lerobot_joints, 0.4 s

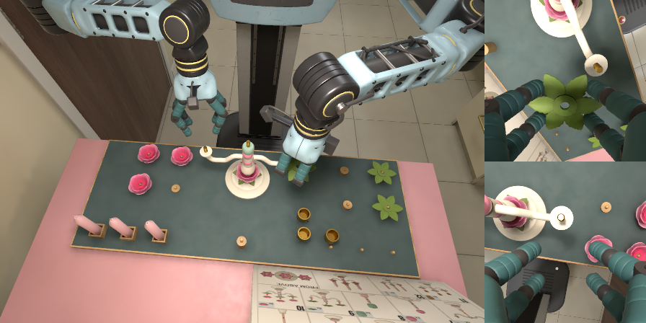R joints 81 51 -78 130 -105 92 -23, 409 -133 172, 24 4 -97, 18 -98 0, 44, tips 19 -30 131, 19 30 131, -19 30 131, -19 -30 131. L joints 89 26 -83 88 88 -96 34, 501 78 185, 0 0 -100, -89 46 0, 38, tips 19 27 131, 19 -27 131, -19 -28 131, -19 27 131. Torso joints 687. Base. Camera 783 -6 696, -48 -5 -87, -9 100 -1
{"right_j1.pos": 80.9, "right_j2.pos": 50.9, "right_j3.pos": -78.4, "right_j4.pos": 129.9, "right_j5.pos": -104.9, "right_j6.pos": 92.0, "right_j7.pos": -22.9, "right_grip.pos": 40, "right_thumb_x.pos": 18.6, "right_thumb_y.pos": -30.4, "right_thumb_z.pos": 131.2, "right_index_x.pos": 18.6, "right_index_y.pos": 30.1, "right_index_z.pos": 131.0, "right_middle_x.pos": -18.6, "right_middle_y.pos": 29.8, "right_middle_z.pos": 131.3, "right_ring_x.pos": -18.6, "right_ring_y.pos": -29.6, "right_ring_z.pos": 131.1, "left_j1.pos": 89.0, "left_j2.pos": 25.9, "left_j3.pos": -83.3, "left_j4.pos": 87.8, "left_j5.pos": 88.5, "left_j6.pos": -96.2, "left_j7.pos": 34.2, "left_grip.pos": 34, "left_thumb_x.pos": 18.6, "left_thumb_y.pos": 27.1, "left_thumb_z.pos": 131.0, "left_index_x.pos": 18.6, "left_index_y.pos": -27.3, "left_index_z.pos": 131.1, "left_middle_x.pos": -18.6, "left_middle_y.pos": -27.6, "left_middle_z.pos": 131.1, "left_ring_x.pos": -18.6, "left_ring_y.pos": 26.5, "left_ring_z.pos": 131.0, "t1.pos": 687.2, "forward.pos": 0.0, "left.pos": 0.0, "turn_left.pos": 0.0}

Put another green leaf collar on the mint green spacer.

{"right_j1.pos": 76.5, "right_j2.pos": 70.0, "right_j3.pos": -77.8, "right_j4.pos": 125.9, "right_j5.pos": -98.2, "right_j6.pos": 87.8, "right_j7.pos": -50.2, "right_grip.pos": 40, "right_thumb_x.pos": 18.6, "right_thumb_y.pos": -30.5, "right_thumb_z.pos": 131.2, "right_index_x.pos": 18.6, "right_index_y.pos": 30.2, "right_index_z.pos": 131.0, "right_middle_x.pos": -18.6, "right_middle_y.pos": 29.8, "right_middle_z.pos": 131.3, "right_ring_x.pos": -18.6, "right_ring_y.pos": -30.0, "right_ring_z.pos": 131.2, "left_j1.pos": 90.8, "left_j2.pos": 16.8, "left_j3.pos": -81.9, "left_j4.pos": 86.2, "left_j5.pos": 89.8, "left_j6.pos": -98.1, "left_j7.pos": 42.9, "left_grip.pos": 21, "left_thumb_x.pos": 18.6, "left_thumb_y.pos": 25.6, "left_thumb_z.pos": 130.8, "left_index_x.pos": 18.6, "left_index_y.pos": -24.3, "left_index_z.pos": 130.4, "left_middle_x.pos": -18.6, "left_middle_y.pos": -24.5, "left_middle_z.pos": 130.4, "left_ring_x.pos": -18.6, "left_ring_y.pos": 23.2, "left_ring_z.pos": 130.8, "t1.pos": 689.2, "forward.pos": -0.1, "left.pos": 0.1, "turn_left.pos": 0.0}
